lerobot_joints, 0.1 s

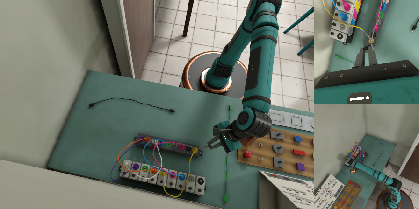R joints -21 6 91 -21 71 -121, 748 178 202, 32 -23 -92, -56 -83 1, 12. Camera 1043 87 1002, -35 -23 -91, -59 81 2
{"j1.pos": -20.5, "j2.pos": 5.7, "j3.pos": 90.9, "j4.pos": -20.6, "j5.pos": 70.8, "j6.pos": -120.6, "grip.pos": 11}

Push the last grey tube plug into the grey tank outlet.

{"j1.pos": -24.6, "j2.pos": 11.4, "j3.pos": 84.3, "j4.pos": -38.2, "j5.pos": 68.7, "j6.pos": -107.1, "grip.pos": 0}
